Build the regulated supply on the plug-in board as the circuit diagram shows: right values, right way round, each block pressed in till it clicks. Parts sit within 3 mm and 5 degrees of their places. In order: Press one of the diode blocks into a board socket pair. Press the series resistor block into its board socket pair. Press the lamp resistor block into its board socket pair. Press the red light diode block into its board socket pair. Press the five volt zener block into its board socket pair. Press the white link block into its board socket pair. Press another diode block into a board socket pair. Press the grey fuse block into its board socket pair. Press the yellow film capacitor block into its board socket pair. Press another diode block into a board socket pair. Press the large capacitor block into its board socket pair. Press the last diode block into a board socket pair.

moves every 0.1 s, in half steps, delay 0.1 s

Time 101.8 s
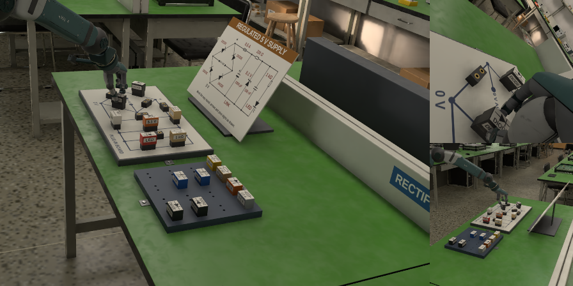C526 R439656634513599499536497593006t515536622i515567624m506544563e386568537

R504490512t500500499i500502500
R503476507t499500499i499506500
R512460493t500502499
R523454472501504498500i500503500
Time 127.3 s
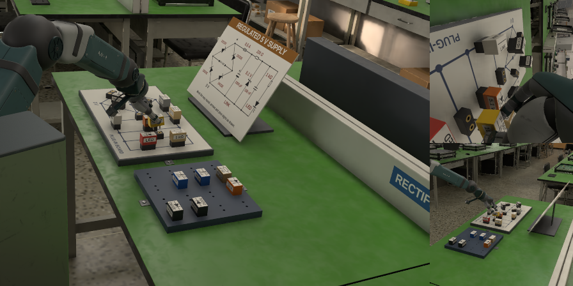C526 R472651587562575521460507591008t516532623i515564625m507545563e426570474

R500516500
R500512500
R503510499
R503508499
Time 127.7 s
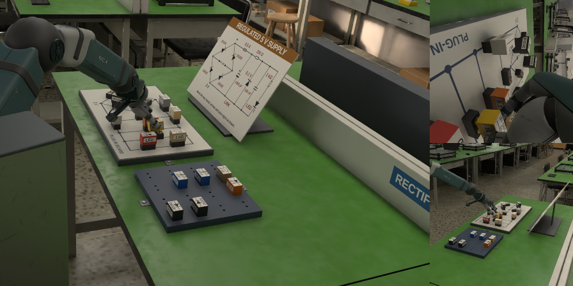C526 R472654587562575521460507591008t515532623i515564625m507545563e427572475

hold
hold
hold
R504520498t507543476i510457474
R507538497500502500500t507545474i510456472
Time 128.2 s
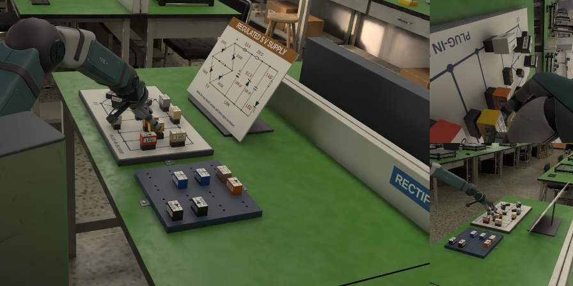C526 R472655587562575521460507591008t515532623i515563625m507545563e427572476

R505548496
R503556495t508545473
R502556497494500501500t508545473
R503546499
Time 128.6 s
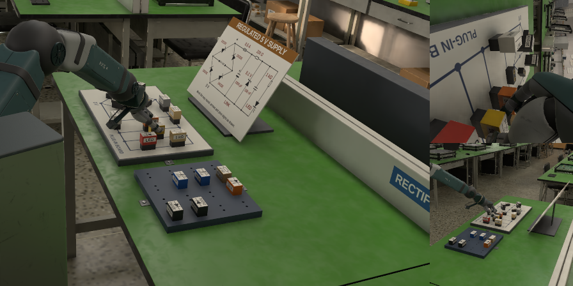C526 R473658586563575523461505592007t510533623i515565624m507545563e428574477

R503520502
R501498506
R501496506
hold
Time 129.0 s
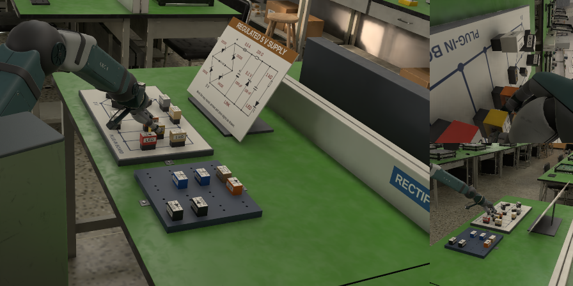C526 R473658586562576521461507592007t512533623i515565624m507545563e427573476

hold
R499500504t504525490i504474490
R498496506t499500500i500499500
R500482507t500499500i500503500
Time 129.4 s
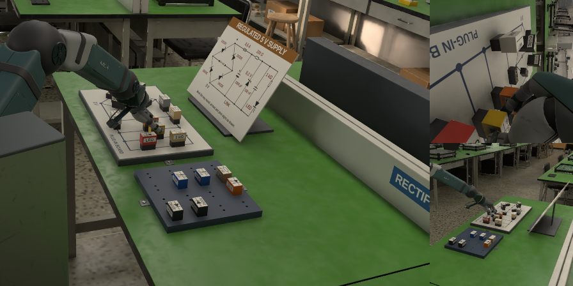C526 R472658586562576521461507592008t512532623i515564624m507545563e427573476

R501466503498498499500t500498499i500505500
R504452491491496496500
R507450471480490494500t499502499i500501500
R514450444463480490500t501494501i500500501m500499505
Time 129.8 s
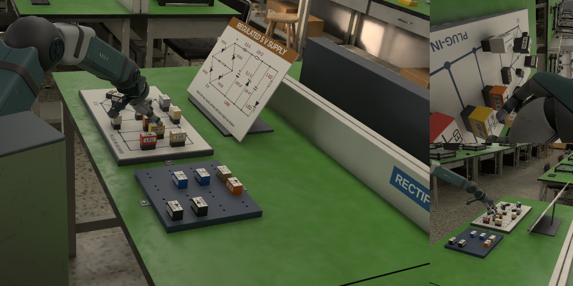C526 R473651585563576518458512590013t512529623i515569624m507545563e427571475

R520452417448470487500t502494502i500501501m500498507
R524468403439464490500t503495501m500498507
R527488400436460495500m500500503
R528498398437456501500i500501500m500500502
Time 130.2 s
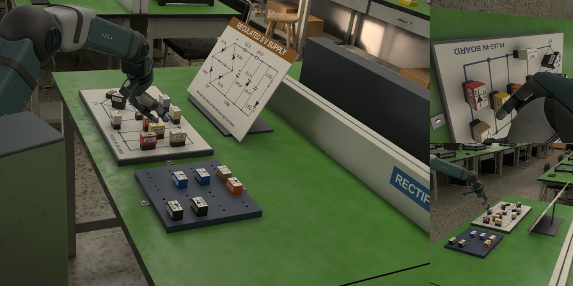C526 R476643567566575505443546567018t514523624i515570625m507543570e427565469

R527500395441456506500m500500502
R530498395443456512500
R530498395444456518500m500500502
R530498395446456526500m499500502
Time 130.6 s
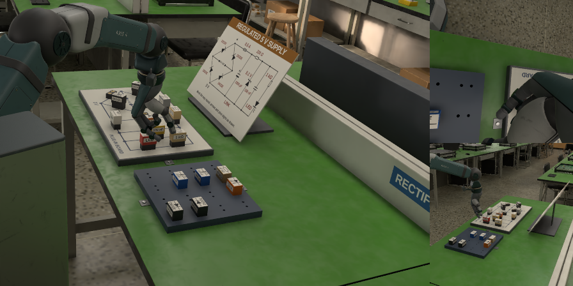C526 R482642545562578494424562521019t515523624i515571625m507543572e432566468

R529498396452458532500
R531498398455460537500m500501501
R531502398460462545500m500501501
R529510399464466550500
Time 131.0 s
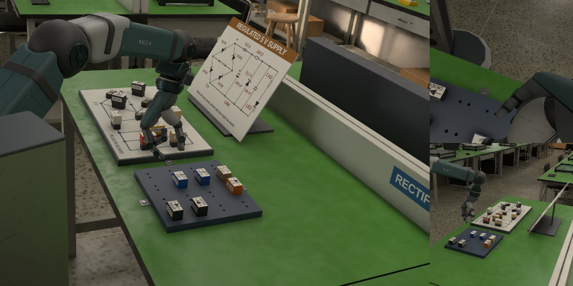C526 R488642519541589482411536473019t515523624i515571626m506543574e442571467

R527518407470472552500
R520520427478480543500
R514520451486488532500
R504512476492494516500
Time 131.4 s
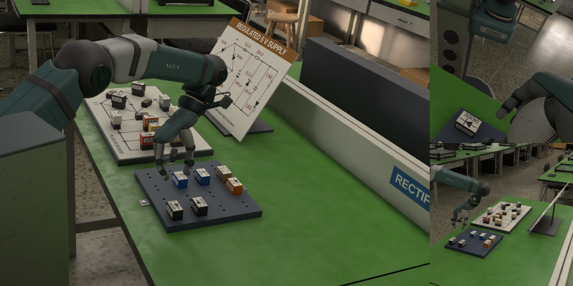C526 R491645504518595473410504456019t515523624i515571626m506543574e450577466

R500506493
hold
R499500502500500500500
R500500500
R500506493500502500500
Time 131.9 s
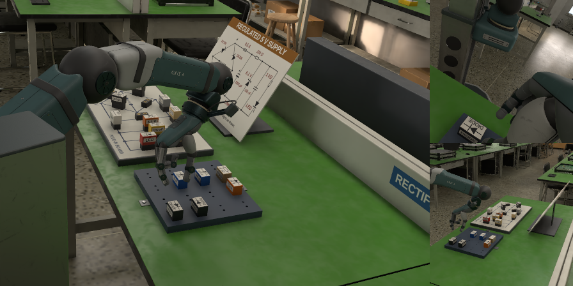C526 R492647502513595471411499455019t515523624i515571626m506543574e452580467

R500512486
R501520477500504500500
R502526472500506500500
R502532475501506498500
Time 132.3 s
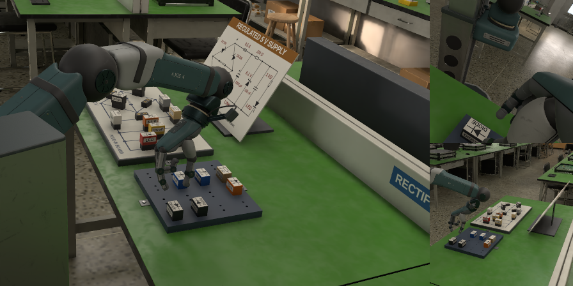C526 R492649499513595471410499456019t515523624i515571626m506543574e452578465

R502534479
R501534488500502500500
R501532496t500504501i500495500
R500526500
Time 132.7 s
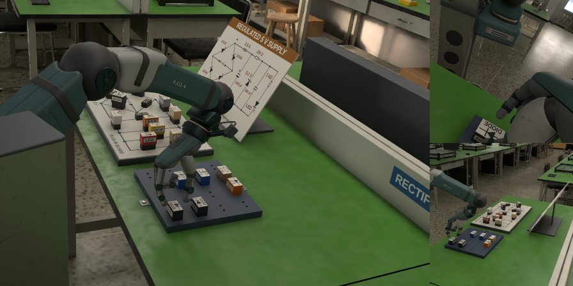C526 R492657495513595471409499459019t515523624i515571626m506543574e453578464

R500518500t500504500i500494500
Rt500506500i500494500
Ri500494500
R500500500t500501499i500498499
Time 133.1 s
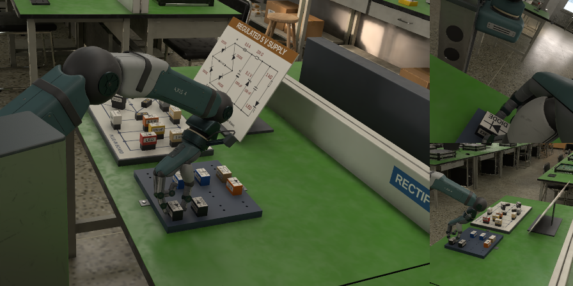C526 R492660495513595470409499459012t515528625i515565626m506543574e454579464

Rt502515495i503484494m500500499
Rt504530487i506470486m500500497
Rt505540480i507462479
R500498500t505539481m500500497
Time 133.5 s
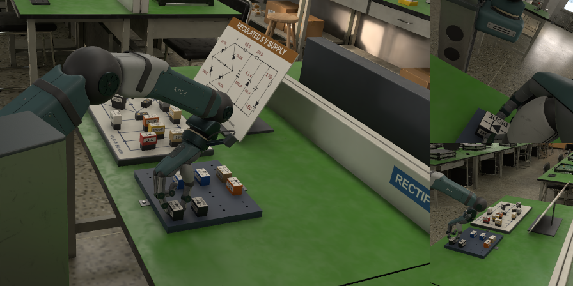C526 R492660495513595471409499459009t515530624i515562625m506544573e454579464

R500490500m500500497
R500476500i507462479m500500497
R500454500m500500497
R500438500
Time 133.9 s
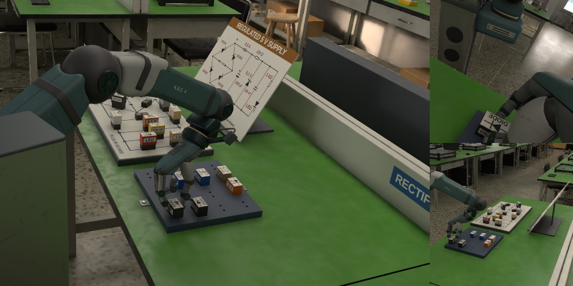C526 R492658495513595471409499459008t515531624i516563625m506544569e453578464

R499440502499504494500m500500497
R497450505499512487500
R494460513496524473500m500500497
R490468518495538461500
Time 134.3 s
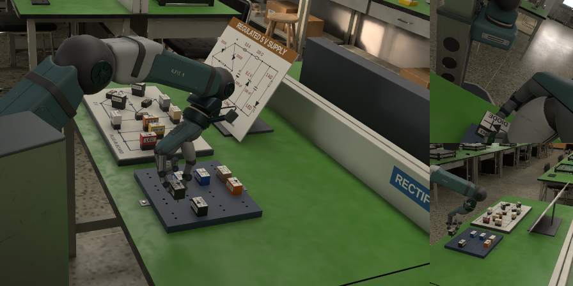C526 R492646495516594470407504462008t515531624i516563625m506544566e451573462

R490484522497548454500
R492496523500554454500m500501499
R492502523501558455500
R493502524505562457500
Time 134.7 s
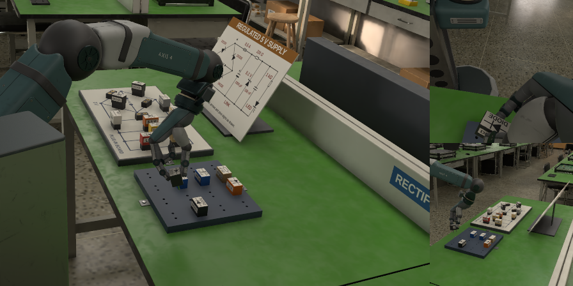C526 R491642499532585459406533493008t515531624i516563625m506544564e445567460

R495502521508564460500
R497500522513564463500
R497500522513566466500
R498500521516568470500
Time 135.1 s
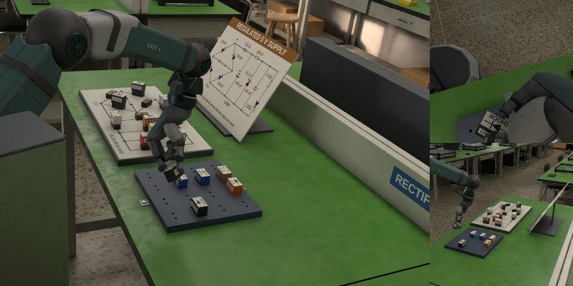C526 R489642504535577447427558536008t515531624i516563625m506545563e441562457

R499500519518570473500
R499498519521572476500
R499498519523572480500
R499496519527572482500
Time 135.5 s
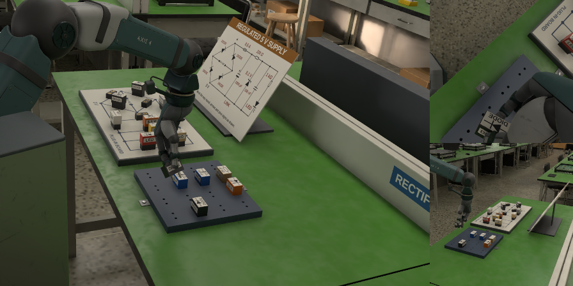C526 R488642509518579442474561575008t515531624i516563625m506545563e437556452

R499496519529572486500
R498496518531572490500
R496498517534572492500
R495498514537570496500
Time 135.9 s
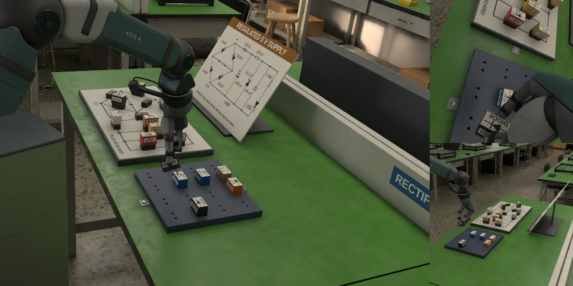C526 R488642513501588453518546587008t515531624i516563625m506545563e433552447

R497496512537570499500
R497498512540568501500
R497500512543566505500
R495500511546564507500
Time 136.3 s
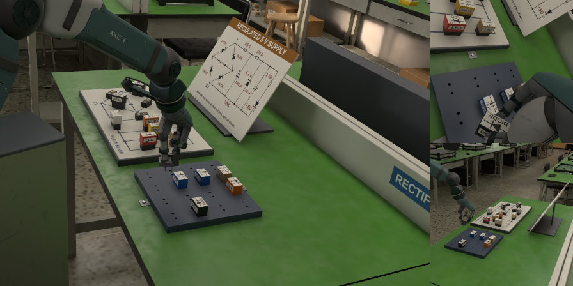C526 R486642517486597483562523575008t515531624i516563625m506545563e428547440

R495500511547562510500
R494500508545556511500
R496502507537542510500
R497502505526528508500
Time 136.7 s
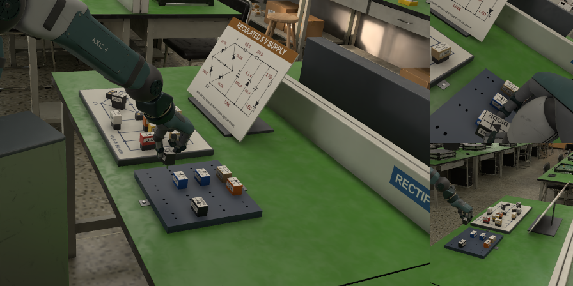C526 R485642521481595524589507545008t515531624i516562625m506545563e424543435

R499500502515514503500
R500500500
hold
hold
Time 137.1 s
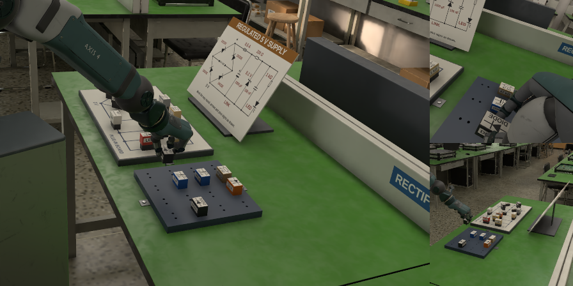C526 R485642522482591538594504534008t515531624i516562625m506545563e423543434

B501500499
B505500498
B511500495
B517500492
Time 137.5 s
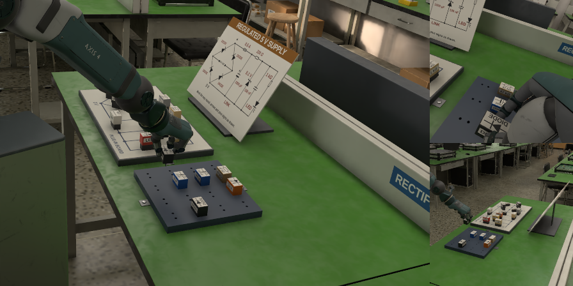C526 R485642522482591538594505534008t515531624i516562625m506545563e422543434

B522500489
B528500487
B533500484
B538499482
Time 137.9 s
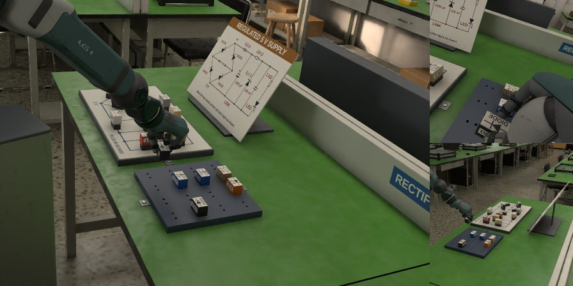C526 R482642527483591539595505531008t515531624i516562625m506545563e417543441

B543499479
B548499478
B552499477
B556499474
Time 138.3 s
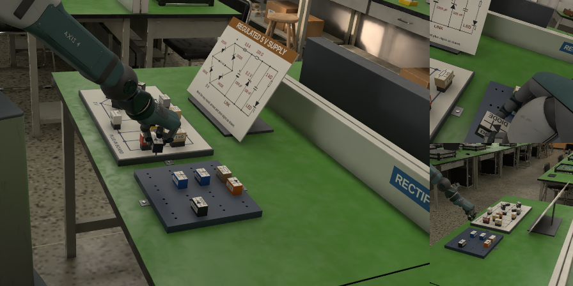C526 R476642537486591540597505525008t515531624i516562625m506545563e404543458

R503500499 B559498472
B563498470
R500500500 B566498470
B569498469
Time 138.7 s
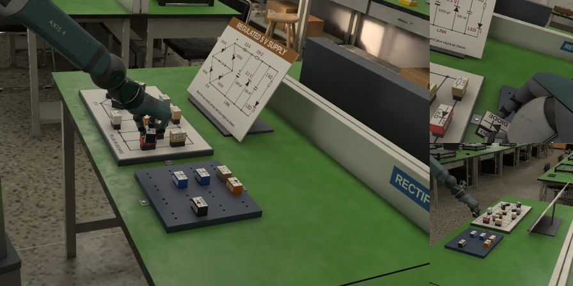C526 R472642549489591540598504517008t515531624i516562625m506545563e395543473

B571498466
B573498466
B574497465
B575497464
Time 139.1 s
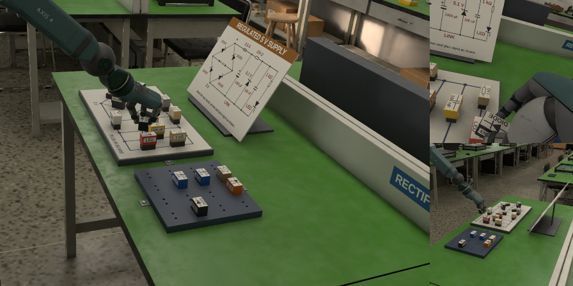C526 R466642565493591541600505508008t515531624i516562625m506545563e382543497

B575497466
B575498467
B575498466
B575497465
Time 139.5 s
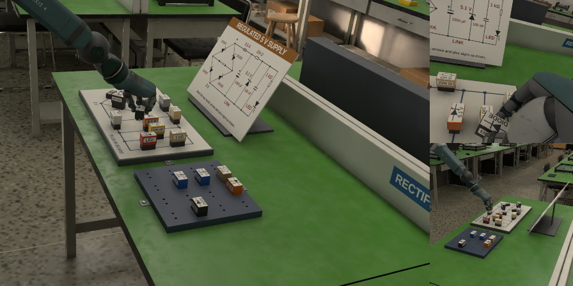C526 R462642583497591542600504497008t515531624i516562625m506545563e372543524

B573497465
B571498468
B569498470
B566498469
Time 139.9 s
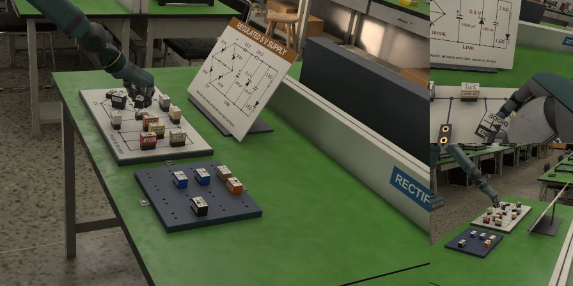C526 R460642601501591542599505487008t515531624i516562625m506545563e364543551

B563498470
B560498472
B557498474
B553498476
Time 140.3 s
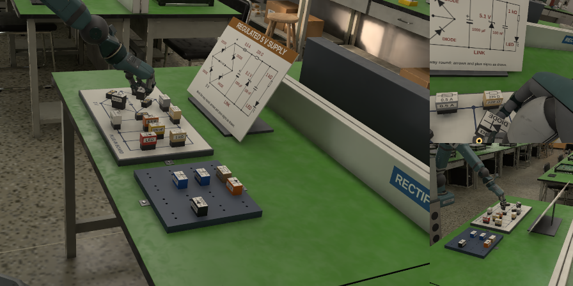C526 R460642616505591542597504478008t515531624i516562625m506545563e360543576

B548498479
B543499481
B538499484
R500500500 B534499485
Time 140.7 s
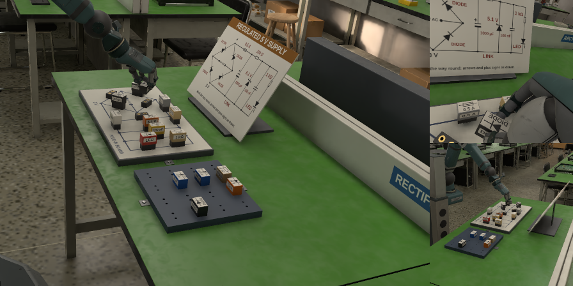C526 R460642628508591541596504471008t515531624i516562625m506545563e358543595

B529499487
B523499491
B517499494
B511499496
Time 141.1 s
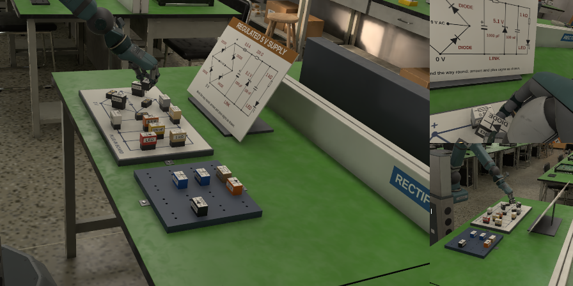C526 R461642636510591541594504467008t515531624i516562625m506545563e357543606

B506499497
hold
hold
B500500500
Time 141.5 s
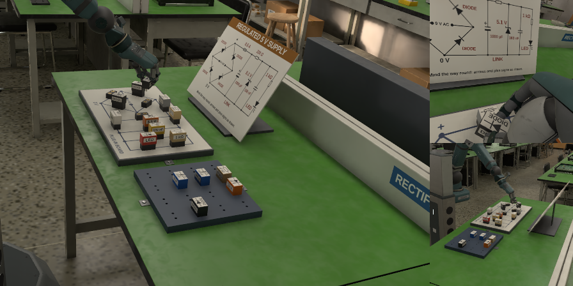C526 R461642638510591541594505467008t515531624i516562625m506545563e357543609

R499506504503502499500
R496512509
R497522512506502499500
R495528514507504500500
